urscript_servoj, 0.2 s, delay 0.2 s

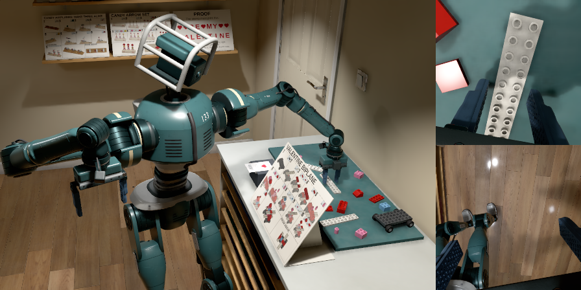R joints 131 80 -98 113 -69 116 -141, 330 -380 417, 0 0 -100, -2 -100 0, 110. L joints 92 109 -132 71 105 -52 116, 124 706 36, 1 0 -100, 34 94 0, 44. Torso joints 464. Base. Camera 1366 -686 1136, -75 48 -46, 53 85 1
servoj([2.2779, 1.3893, -1.7067, 1.9787, -1.2088, 2.0242, -2.4589]) # right
rq_move(0) # right
servoj([1.6097, 1.9095, -2.3035, 1.2310, 1.8346, -0.9138, 2.0243]) # left
rq_move(152) # left
set_torso([0.464])
set_base([0.000, 0.000, 0.0000])

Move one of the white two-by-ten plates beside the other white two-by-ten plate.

servoj([1.6130, 1.9066, -2.3134, 1.2274, 1.8396, -0.9082, 2.0214]) # left
rq_move(222) # left
set_base([0.000, 0.000, -0.0001])
